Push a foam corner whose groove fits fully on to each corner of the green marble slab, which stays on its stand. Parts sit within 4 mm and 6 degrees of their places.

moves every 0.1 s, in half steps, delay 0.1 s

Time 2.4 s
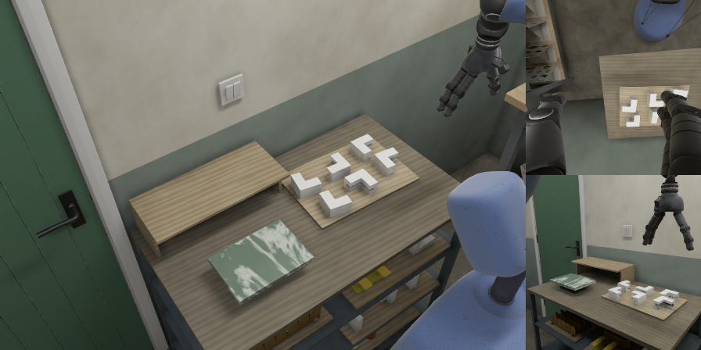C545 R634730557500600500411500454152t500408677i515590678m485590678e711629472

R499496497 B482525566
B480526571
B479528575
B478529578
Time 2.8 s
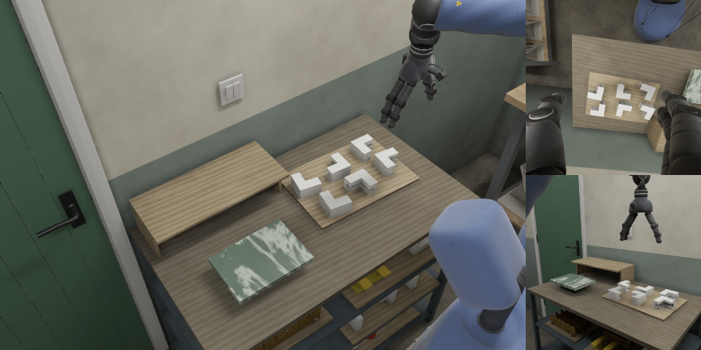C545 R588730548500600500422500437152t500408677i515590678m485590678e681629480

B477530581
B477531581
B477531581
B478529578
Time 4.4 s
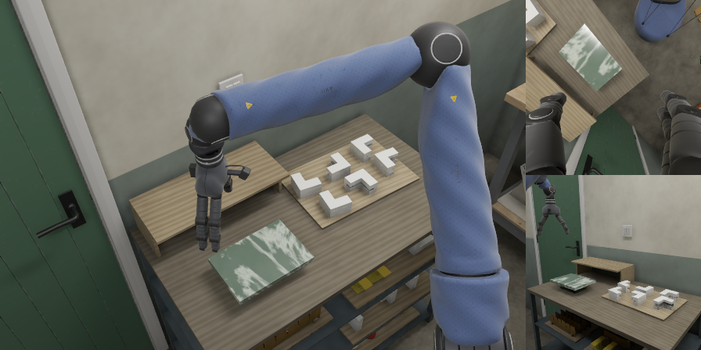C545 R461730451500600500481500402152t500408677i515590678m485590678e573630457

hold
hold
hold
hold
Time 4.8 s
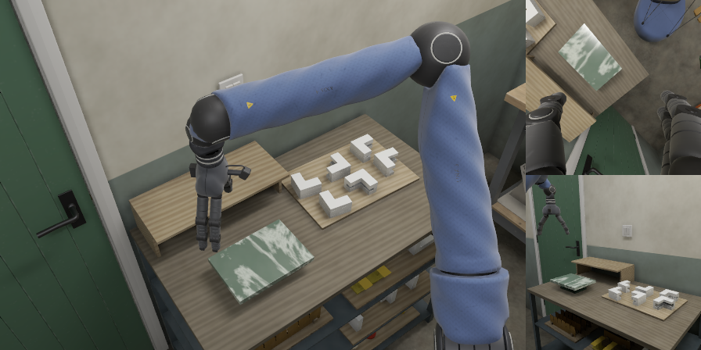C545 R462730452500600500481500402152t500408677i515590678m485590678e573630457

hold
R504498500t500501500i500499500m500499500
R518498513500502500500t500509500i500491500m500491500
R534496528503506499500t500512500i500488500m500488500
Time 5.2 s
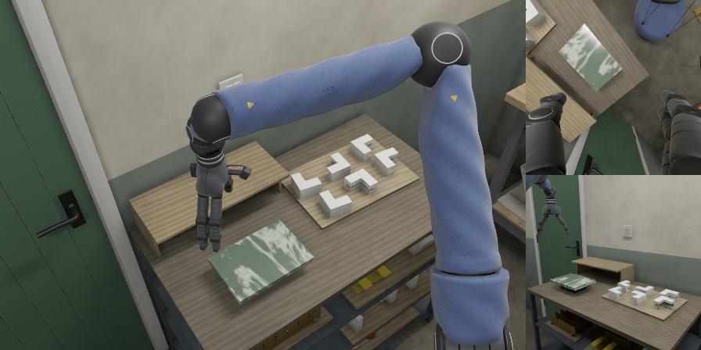C545 R463730453500600500480500402152t500411677i515588679m485588679e575630458

R554496545503510499500t500511500i500489500m500489500
R566496557503510499500t500509499i500490499m500490499e557502507
R572498566503512499500t500507500i500489500m500489500e559490492
R576496568504514498500t500506500i500489500m500489500e559496496
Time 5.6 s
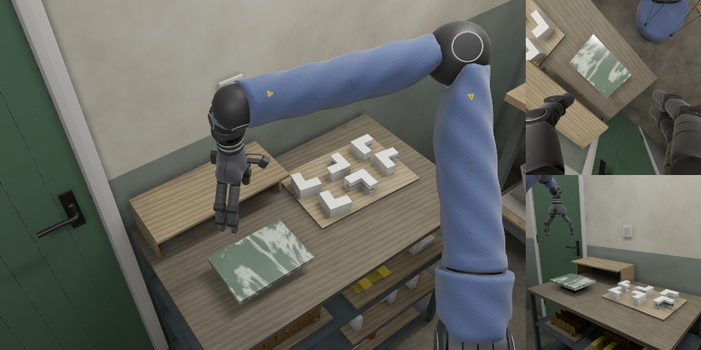C545 R474730464500600501474501403128t500423677i515574678m485574678e584631460

R576498568504514498500t500506500i500488500m500488500e556504504
R575502570506512499500t500507500i500489500m500489500e552488485
R576500571507512497500t500507500i500489500m500489500e548486480
R577498569505514496500t500508500i500489500m500489500e545500492
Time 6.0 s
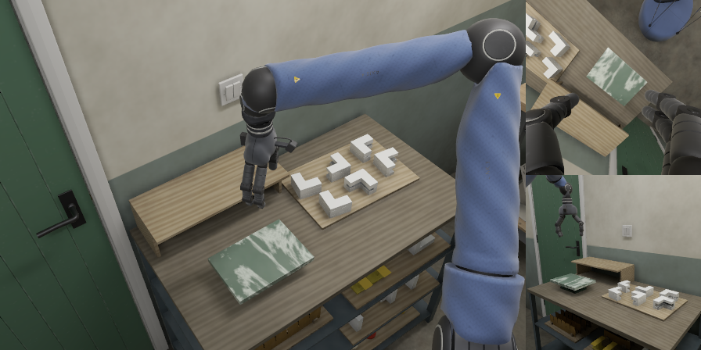C545 R491731480501600504465504407107t500431677i515561678m485561678e598629458

R576500571504514498500t500508500i500488500m500488500
R575502572504514498500t500509500i500488500m500488500
R575504572505512496500t500509500i500488500m500488500
R575506570505512496500t500509500i500488500m500488500e527492486
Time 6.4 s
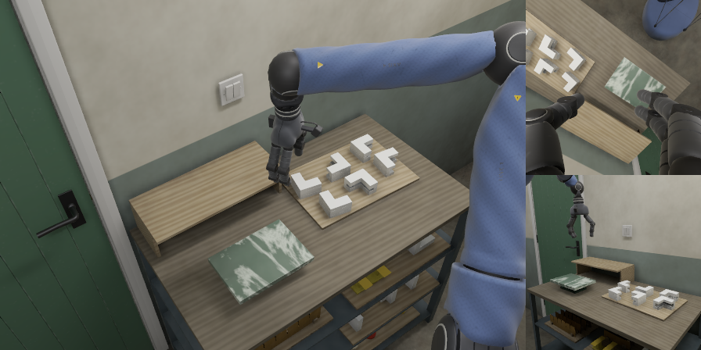C545 R510732498503600505454506411081t500442677i515545678m485545678e612632458

R575506570507514497500t500509500i500495500m500495500e521478473
R576506571507514497500t500511500i500495500m500495500e519490484
R575508570505512496500t500511500i500496500m500496500
R575514572504512498500t500512500
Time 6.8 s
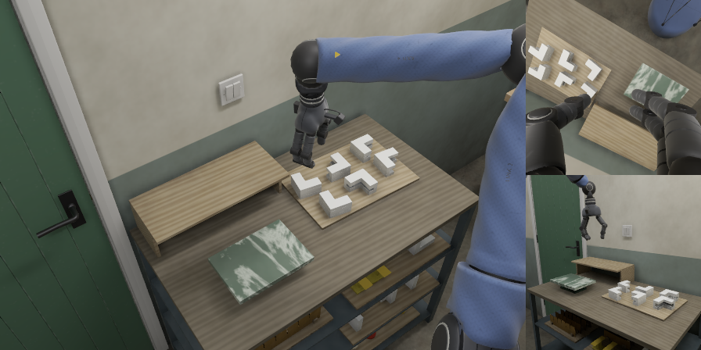C545 R526734514505600507446509416061t500454677i515538678m485538678e618629454

R574514571504514498500t500503499i500496499m500496499
R575516570505514496500t500509498i500491498m500491498
R573516568505514496500t500503499i500498499m500498499
R574520567505514496500t500509498i500495499m500495499
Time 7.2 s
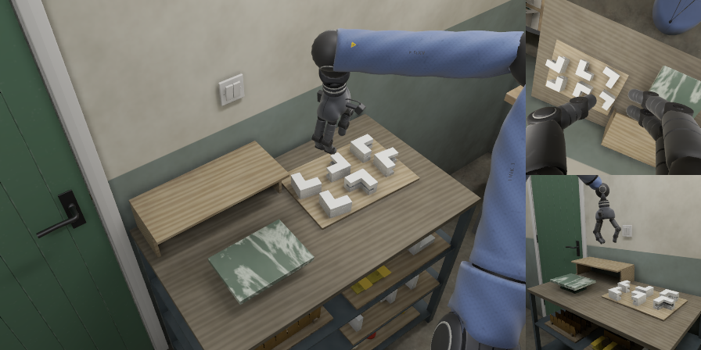C545 R541738528507599508439511422047t500462676i515532677m485532677e622632455

R574524567505512496500t500500501i500504501m500504501
R573526568505512496500i500504501m500504501
R571530567505514496500
R569536566505514496500e500526526
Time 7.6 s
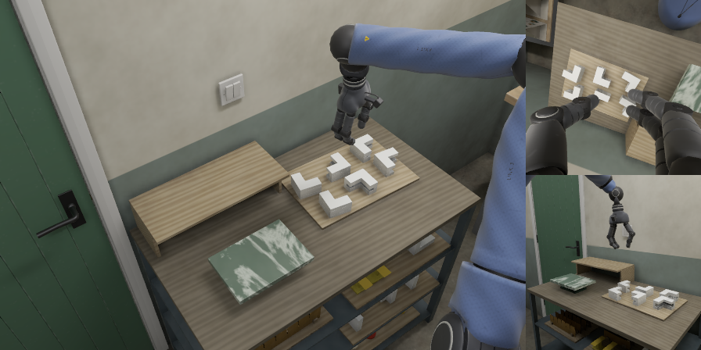C545 R557743544509599509431513429048t500464676i515534678m485534678e626636458

R568540565504512498500e499528528
R566544564504512498500
R565550562505514496500
R562556559505514496500
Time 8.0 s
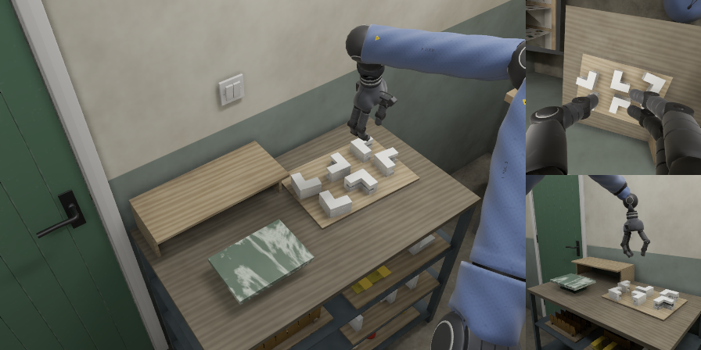C545 R572753558512599509425515436049t500463677i515535678m485535678e627642463

R558564555505514496500
R554570550505512496500
R547578546505512496500
R540584539504514498500
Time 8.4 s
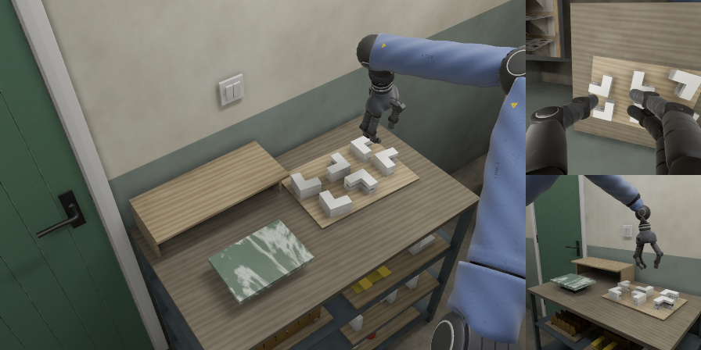C545 R585768571515598510419518444049t500463677i515535678m485535678e627651470

R533592530504514498500
R526594523505512496500
R515590514505510496500
R507578507504510498500
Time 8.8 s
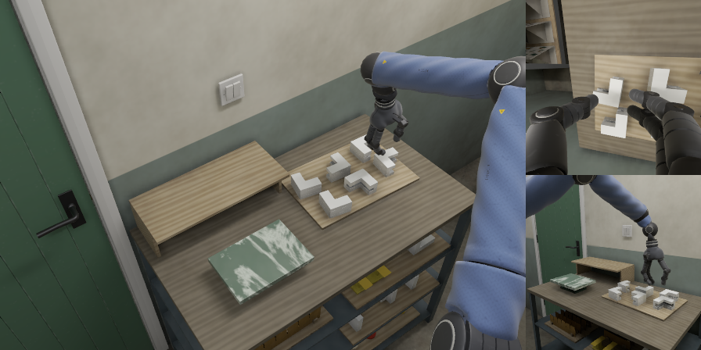C545 R592789578518598510414521453049t500463677i515535678m485535678e627663478

R504556500501508498500
R501538498501504498500
R499518497
hold
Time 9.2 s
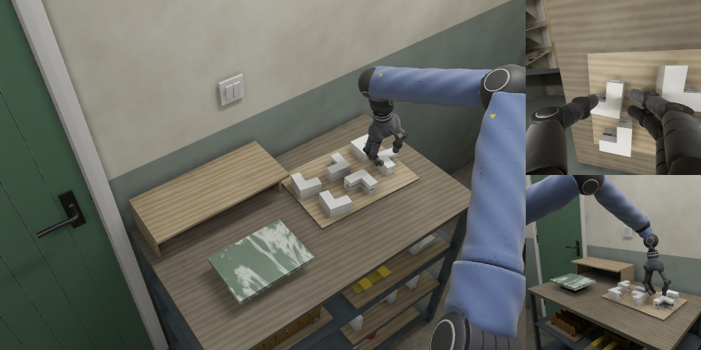C545 R592801578520597509413522457049t500463677i515535678m485535678e626671483

R502496497502500501500
hold
hold
hold
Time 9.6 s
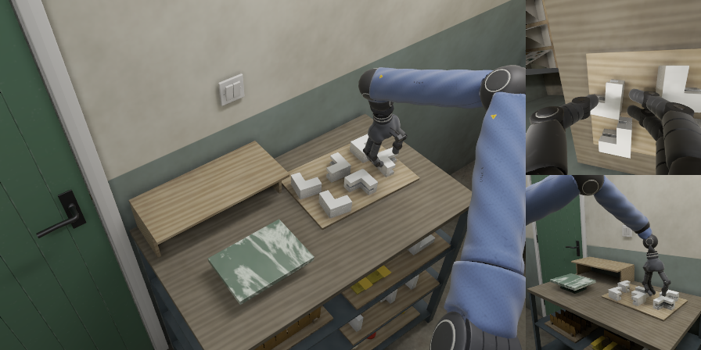C545 R592801578520597510412522457049t500463677i515535678m485535678e627671483

R501496498
R501494498
R502492497
hold
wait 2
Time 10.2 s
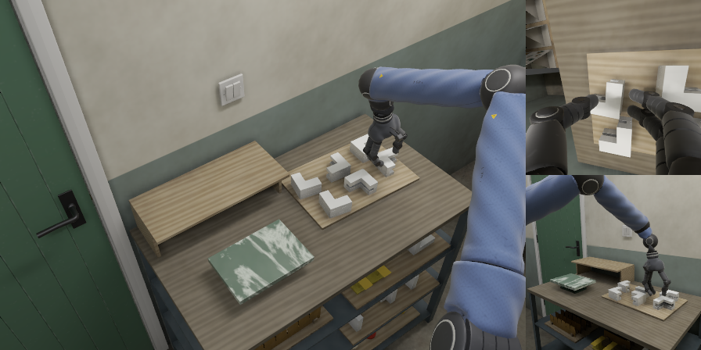C545 R593800578520597510412522457049t500463677i515535678m485535678e627671483

R504484500
R508474502
R510482504502502501500
R507500504
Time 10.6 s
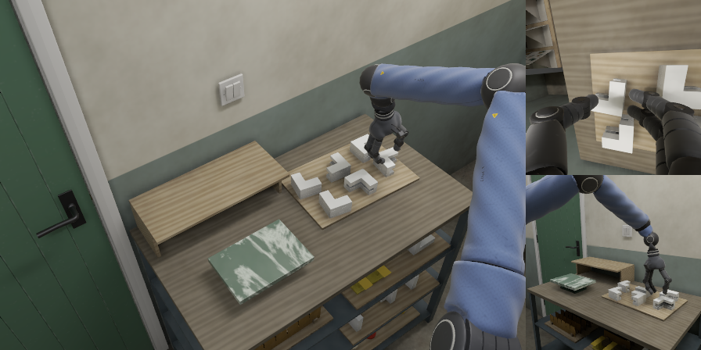C545 R594797579520597510412522458049t500463677i515535678m485535678e627669482

R505506503
hold
hold
hold
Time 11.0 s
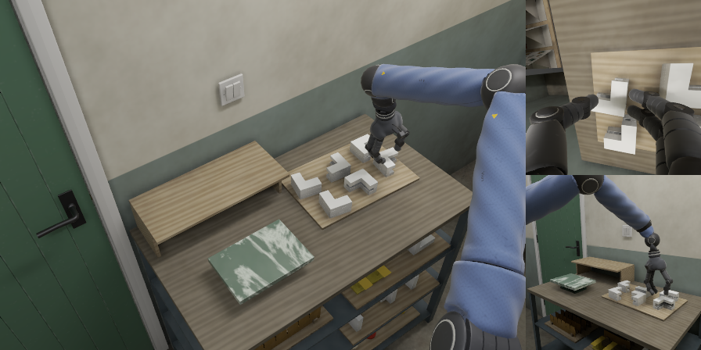C545 R594799580520597510412522458049t500463677i515535678m485535678e627670482

hold
hold
R502514497
R502530497
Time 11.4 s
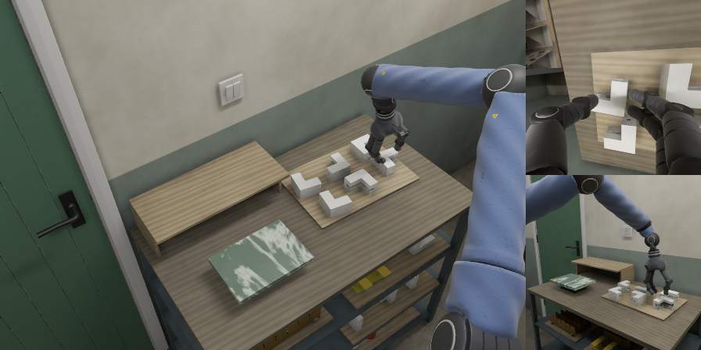C545 R594800580520597510412522458049t500463677i515535678m485535678e627671483

R502538497
R501536498
R500528496
R500518496
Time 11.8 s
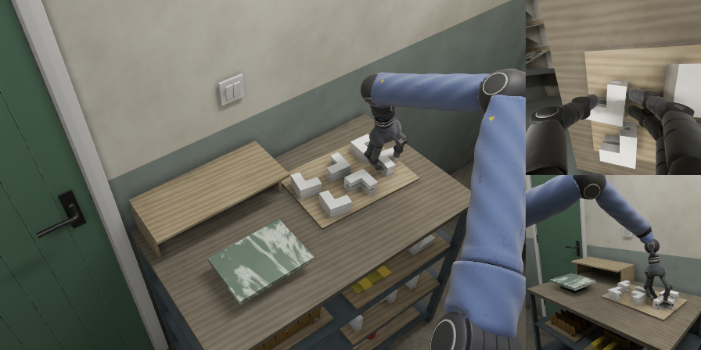C545 R594808580520598510412522458049t500463677i515535678m485535678e627674484

R502506497
R501500498
hold
Rt500504500i500496500m500496500
Rt500512500i500488500m500488500
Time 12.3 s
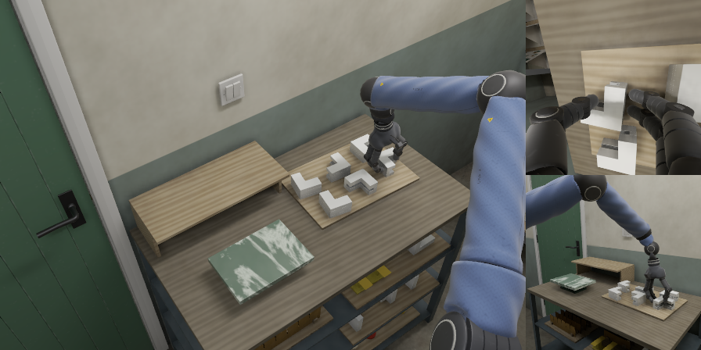C545 R594810580520597510412522458048t500464677i515535678m485535678e627676485

Rt500512500
Rt500511500i500489500m500489500
Rt500503499i500498499m500498499
Rt500507497i500496498m500496498
Rt500511495i500493497m500493497
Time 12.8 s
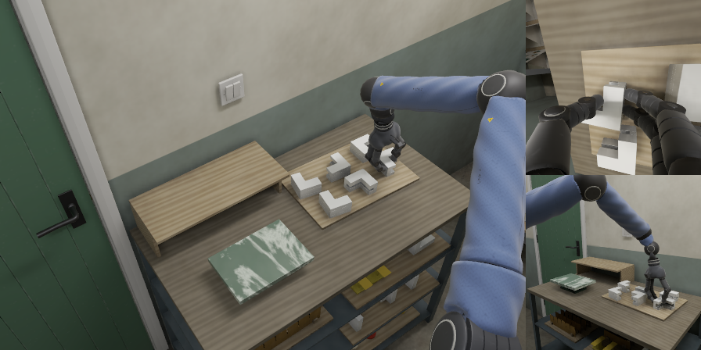C545 R594809580520597510412522458031t500472678i515526679m485526679e627676485

hold
Rt500511496i500490497m500490497
Rt500510497
hold
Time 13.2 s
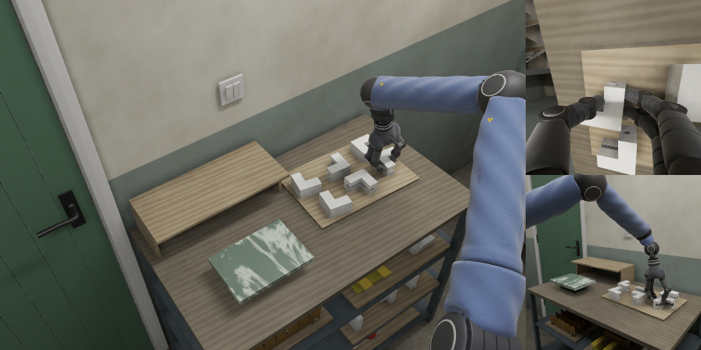C545 R594810580520597510412522458030t500474676i515527678m485527678e627676485

hold
R502474497
R499448494
R482430484
R462430470499498502500
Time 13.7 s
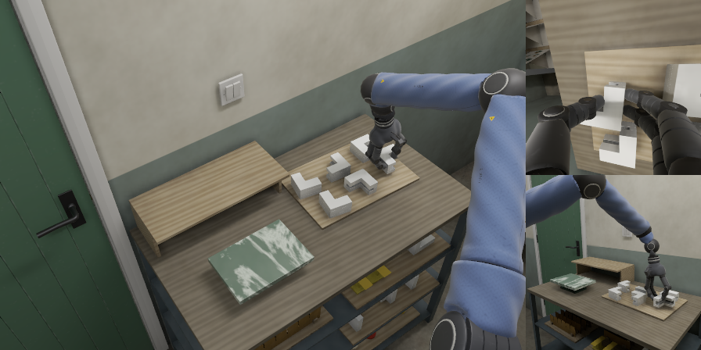C545 R594803579520597511412522458029t500475676i515526678m485526678e627671483

R440442456
R423462443497498501500
R416476439498498499500
R414484438500498500500
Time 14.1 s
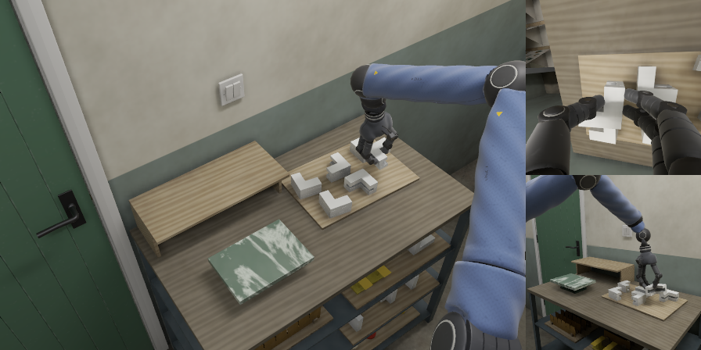C545 R579792569519598510413522457029t500475676i515526678m485526678e626666480

R413490435499498502500
R415494436
R415496436497498501500
R415496436
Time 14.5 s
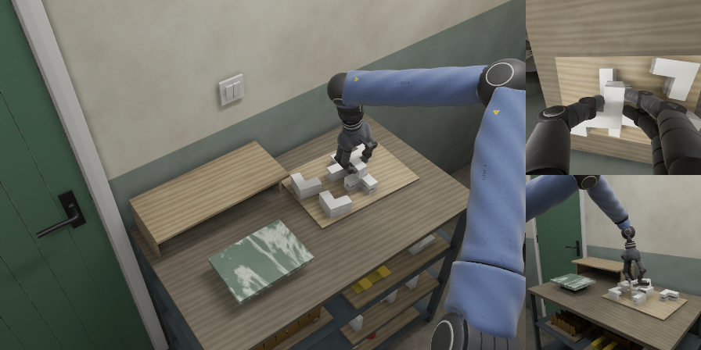C545 R562791557519598511413522456028t500475676i515526678m485526678e623666481

R413496435499498502500
R415496436499496502500
R415496436e453518518
R414498438499498502500
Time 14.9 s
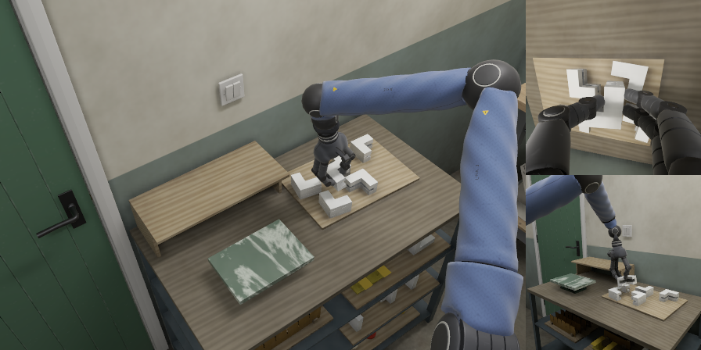C545 R542791544519598511414521454028t500475676i515526678m485526678e615669485

R414496438
R416496439499498502500
R417496437
R415496436498498503500
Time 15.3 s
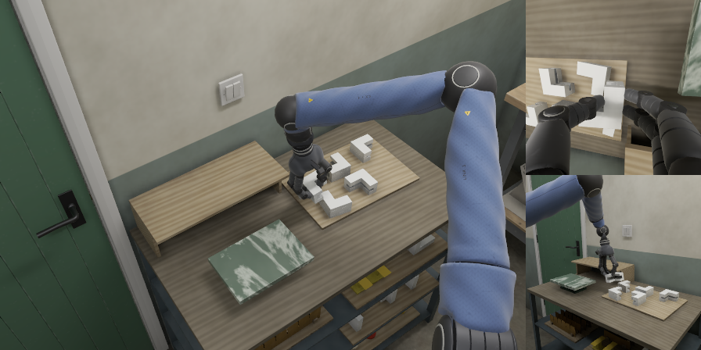C545 R520791529518598511415521452028t500475676i515526678m485526678e601672488

R416496439
R417496440499498502500e419476490
R417496440499498502500e402436465
R415494436e398430456
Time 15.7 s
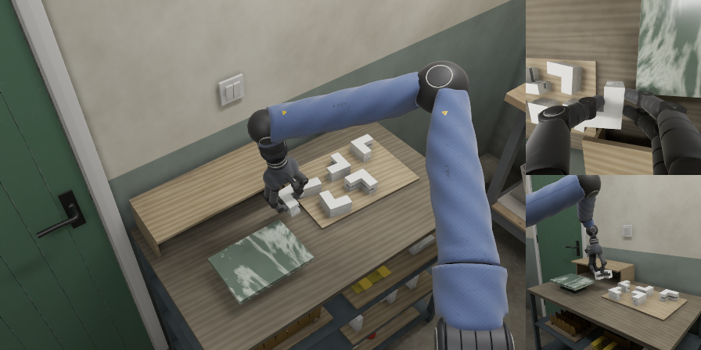C545 R503791517518598511415521451028t500475676i515526678m485526678e588669488

R413492435498498503500e410460468
R414494438498496503500
R415496440
R413494439500498504500
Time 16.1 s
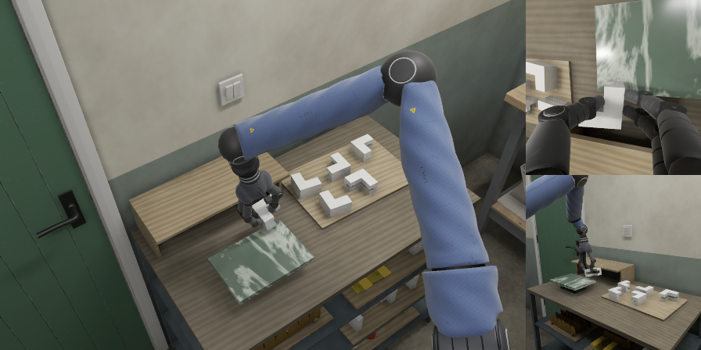C545 R484791503518598511416521449028t500475676i515526678m485526678e567658479

R414494438
R412492436498498503500e423512483
R414494438e422514482
R416496439499498502500e420508474
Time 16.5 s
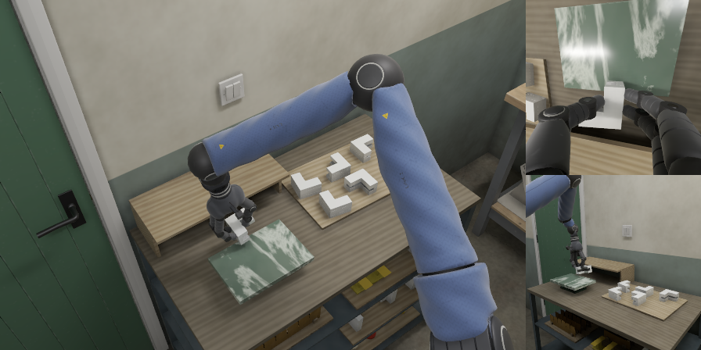C545 R464791490516598511417520448028t500475676i515526678m485526678e549656474

R413498439
R416504439499498502500
R436522451
R461540471500498504500
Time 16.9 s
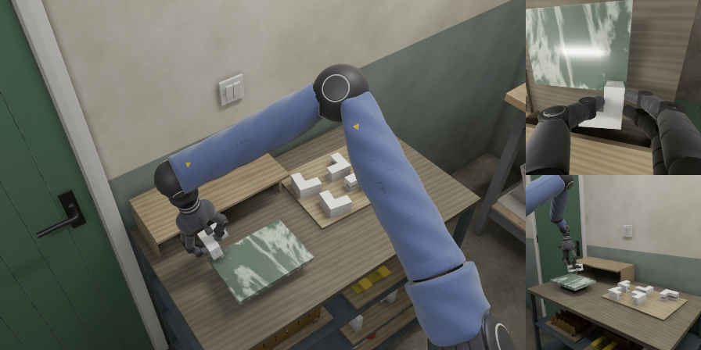C545 R445792477516598510418520447028t500475676i515526678m485526678e531657466

R486546489
R499536497
R506524499
R508514502500500500500
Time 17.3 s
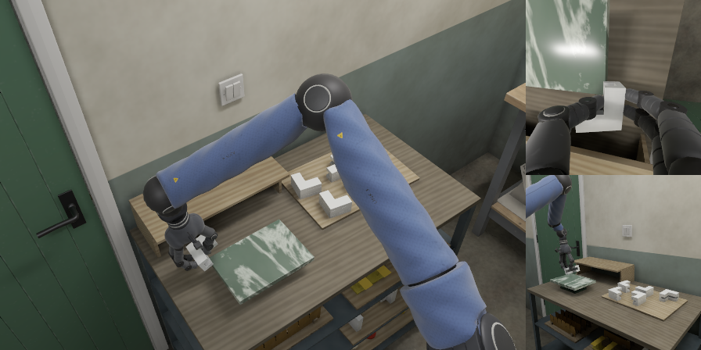C545 R438801472515598510418518446029t500475676i515526677m485526677e523662466

Rt500508498
Ri500492498m500492498
R504494498
R504488498498500503500
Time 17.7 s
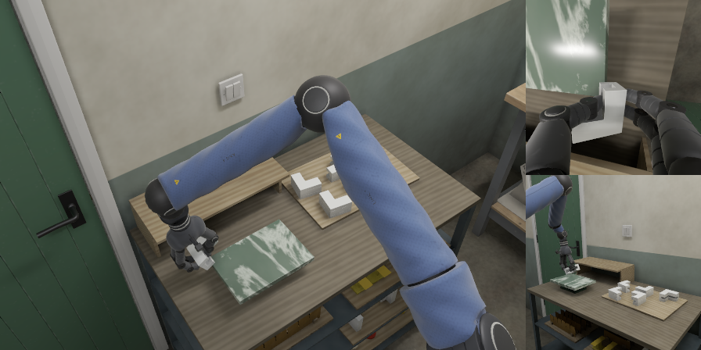C545 R439802473515598510418518446024t500477675i515524677m485524677e524662466

R506480499495500509500
R512472500491500515500
R520468498488498523500
R536474494485498528500
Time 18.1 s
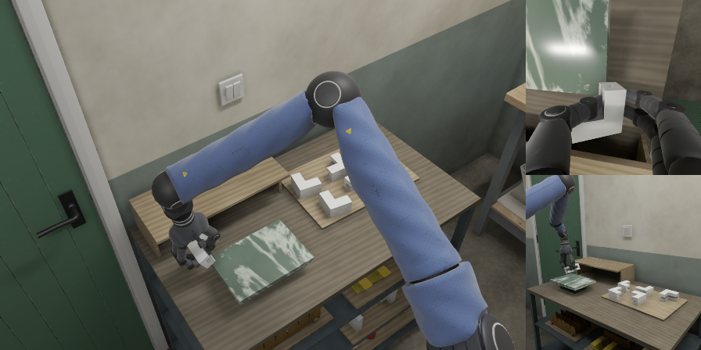C545 R440798473507600505417508445024t500476675i515523677m485523677e538663474

R546482491482500529500e637538571
R552492488483500527500e634548564
R554498484485498524500e629566561
R554502484486498522500
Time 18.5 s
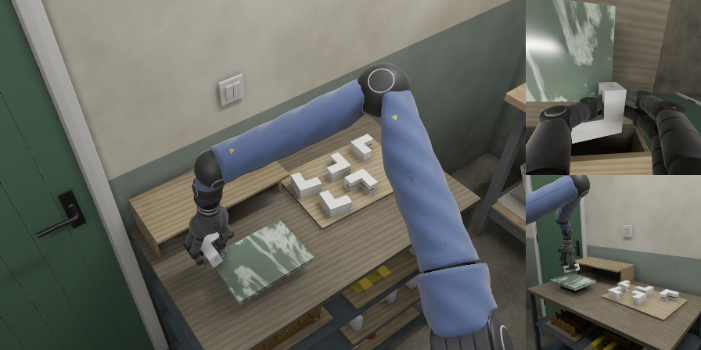C545 R448796471488599495417487445024t500476675i515523677m485523677e561669485

R552504485488500519500
R547506484489500514500
R536506487492498509500
R525506490496498507500
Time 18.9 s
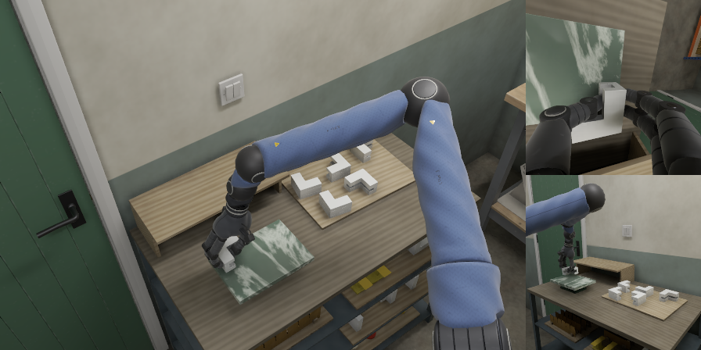C545 R459797468473595486421470447024t500476675i515523677m485523677e587687495

R514502492
hold
hold
hold
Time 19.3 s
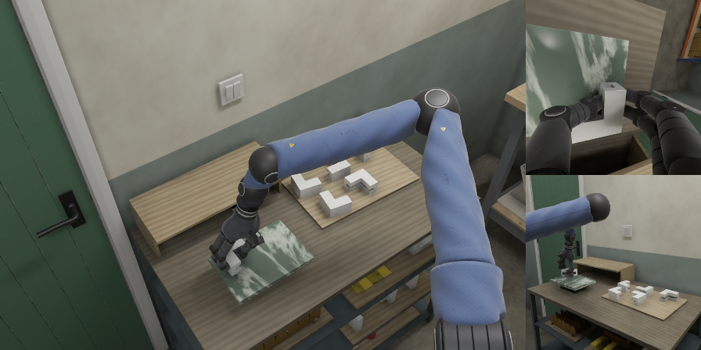C545 R462798467471594484422467447024t500476675i515523677m485523677e594694497

R501502498499500497500
R501508498
R499508497
Rt500506499i500495499m500495499
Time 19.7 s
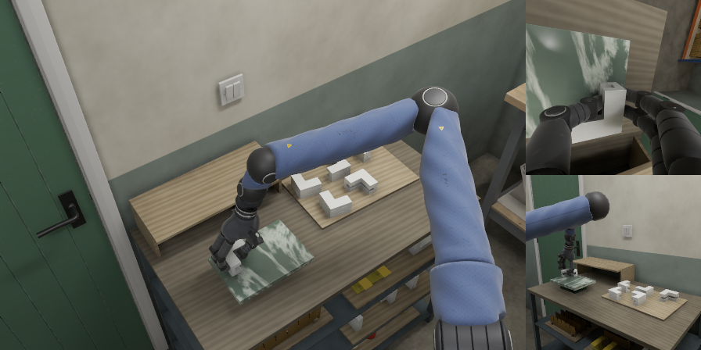C545 R462799467472595484422467447024t500476675i515523677m485523677e592693497

R502498497t500502500i500498500m500498500
Rt500499500i500501500m500501500
Rt500498500i500502500m500502500
Rt500497500i500503500m500503500
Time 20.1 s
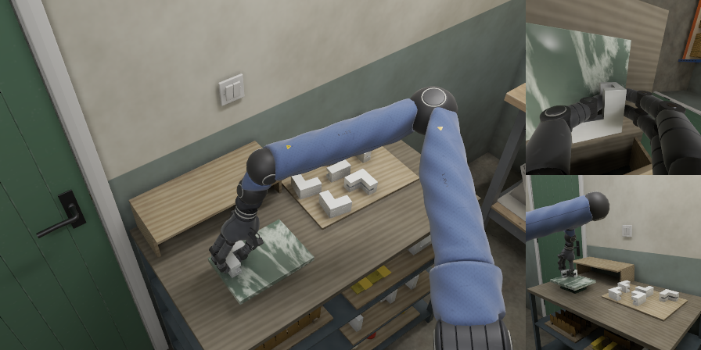C545 R462800467472595484422467447026t500476676i515524678m485524678e592694497

Rt500496500i500504500m500504500
Rt500489500i500509500m500509500
hold
hold
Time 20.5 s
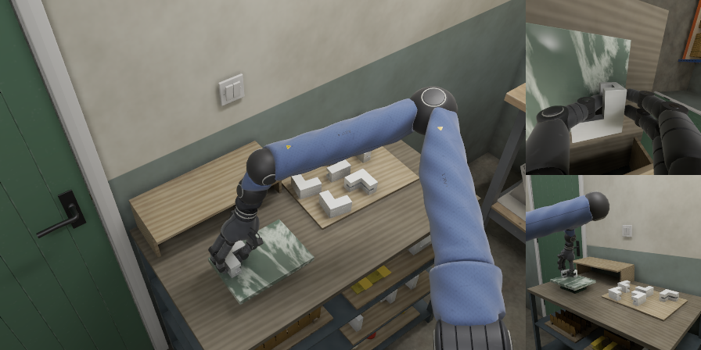C545 R462800467472595484422467447036t500471676i515529678m485529678e592694497

Ri500503500m500503500
R501496498501502498500
R501488498505502491500
R501478498509500485500
